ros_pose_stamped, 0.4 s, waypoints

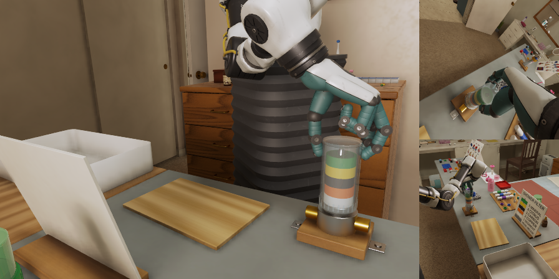R 587 -231 149, 0 0 -100, 44 90 0, 48, tips 15 13 124, 24 75 125, 6 76 125, -10 42 56, -22 42 51. Camera 964 -538 296, -93 24 -27, 26 96 -5
pose: {position: {x: 0.5870, y: -0.2312, z: 0.1488}, orientation: {x: 0.225, y: 0.974, z: 0.001, w: 0.002}}
gripper: {position: 0.0482}
thumb: {thumb_x: 0.0151, thumb_y: 0.0125, thumb_z: 0.1245}
index: {index_x: 0.0241, index_y: 0.0751, index_z: 0.1255}
middle: {middle_x: 0.0057, middle_y: 0.0764, middle_z: 0.1253}
ring: {ring_x: -0.0097, ring_y: 0.0422, ring_z: 0.0562}
little: {little_x: -0.0221, little_y: 0.0419, little_z: 0.0505}

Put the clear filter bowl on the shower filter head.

pose: {position: {x: 0.5878, y: -0.2311, z: 0.1480}, orientation: {x: 0.396, y: 0.918, z: 0.000, w: 0.000}}
gripper: {position: 0.0338}
thumb: {thumb_x: 0.0171, thumb_y: 0.0377, thumb_z: 0.1196}
index: {index_x: 0.0221, index_y: 0.0624, index_z: 0.1227}
middle: {middle_x: 0.0055, middle_y: 0.0639, middle_z: 0.1214}
ring: {ring_x: -0.0098, ring_y: 0.0423, ring_z: 0.0561}
little: {little_x: -0.0218, little_y: 0.0419, little_z: 0.0504}
